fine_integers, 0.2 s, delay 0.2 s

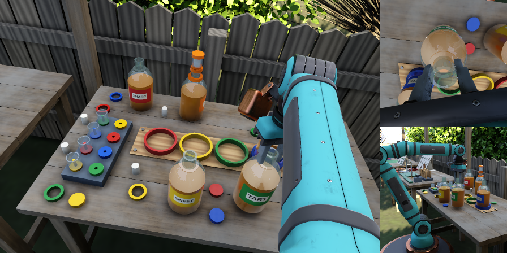R 317 -136 227, -1 0 -100, -3 100 0, 35. Camera -23 169 691, 70 -19 -69, -18 -98 9
31723,-13636,22705,469,-31340,-70,3534

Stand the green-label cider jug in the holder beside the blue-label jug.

43181,-14146,24839,607,-31418,-67,2510
